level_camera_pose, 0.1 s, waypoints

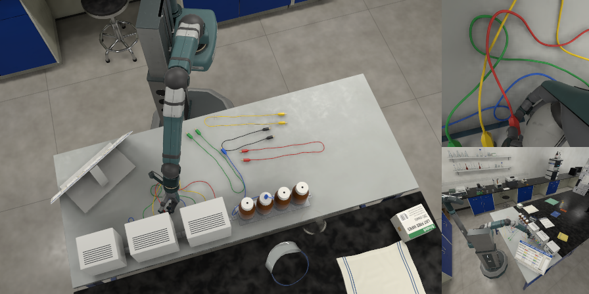R -297 1899 536, -44 41 -80, 47 86 18, 3, tips 18 33 107, 18 58 109, 6 45 62. Base. Camera 1943, -3 91 41, 100 3 0
R426975384456541420547586518003t500500500i500500500m500500500 B500500500

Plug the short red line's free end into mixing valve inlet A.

R426975382456542420548586519000t501512494i502489493m500501499
